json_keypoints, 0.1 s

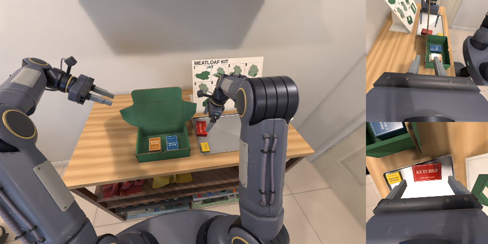R 544 -202 82, 5 25 -97, 99 -16 1, 110. L 550 214 261, -1 -82 -57, -100 0 2, 35. Base. Head -8 47. Camera 52 -11 624, 67 -10 -73, -14 -99 0
{"right": {"points": [537.8, -232.3, 198.3, 479.5, -191.4, 81.9, 607.8, -212.5, 82.8]}, "left": {"points": [551.2, 312.6, 329.1, 522.4, 214.0, 261.3, 577.3, 213.9, 260.4]}, "base": [0.0, 0.0, 0.000], "head": [-0.140, 0.821]}

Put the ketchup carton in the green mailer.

{"right": {"points": [539.2, -223.8, 165.5, 480.8, -183.0, 49.2, 609.1, -204.1, 50.0]}, "left": {"points": [551.7, 312.6, 328.9, 522.9, 214.0, 261.0, 577.7, 213.9, 260.2]}, "base": [0.0, -0.1, 0.000]}
